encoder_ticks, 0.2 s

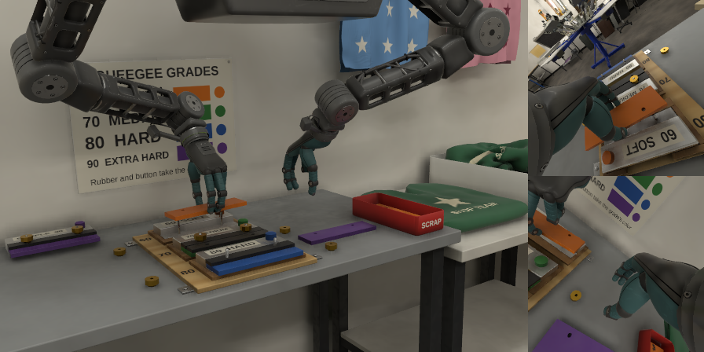R joints -27 60 -52 136 -32 -65 86, 196 -202 946, 0 -1 -100, 100 -2 0, 54, tips 15 12 125, 24 82 126, 7 82 126, -10 40 66. L joints 48 17 -93 87 85 -85 -108, 270 6 927, 0 0 -100, 100 3 0, 45, tips 15 -17 124, 24 -77 125, 6 -77 125, -10 -43 56. Torso joints 576. Base. Camera -773 578 1236, 80 -56 -21, -58 -82 -3
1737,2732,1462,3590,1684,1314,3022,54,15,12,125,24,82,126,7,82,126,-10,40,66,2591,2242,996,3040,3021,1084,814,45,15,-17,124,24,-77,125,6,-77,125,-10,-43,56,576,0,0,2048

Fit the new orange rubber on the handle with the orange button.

1768,2733,1450,3585,1712,1360,2959,55,16,12,125,24,82,126,7,82,126,-10,40,65,2596,2234,978,3023,3012,1061,755,30,16,-36,120,22,-68,124,6,-68,123,-10,-43,56,576,0,0,2048
